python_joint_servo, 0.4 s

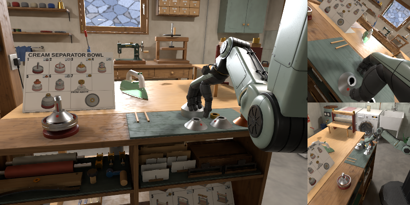R joints 40 1 113 17 -81 -27, 491 -241 936, 0 1 -100, 98 -19 0, 62, tips 19 16 149, 27 97 150, 5 97 150, -16 97 145. Torso joints 755. Camera -19 345 1199, 77 -56 -30, -58 -81 2
arm.servo_j([0.695, 0.020, 1.964, 0.305, -1.414, -0.464])
arm.gripper.move(0.062)
arm.move_thumb(0.019, 0.016, 0.149)
arm.move_index(0.027, 0.097, 0.150)
arm.move_middle(0.005, 0.097, 0.150)
arm.move_ring(-0.016, 0.097, 0.145)
torso.move(0.755)

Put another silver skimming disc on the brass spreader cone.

arm.servo_j([0.691, 0.008, 1.913, 0.305, -1.351, -0.491])
arm.gripper.move(0.053)
arm.move_thumb(0.019, 0.019, 0.149)
arm.move_index(0.027, 0.091, 0.150)
arm.move_middle(0.005, 0.091, 0.150)
arm.move_ring(-0.016, 0.092, 0.145)
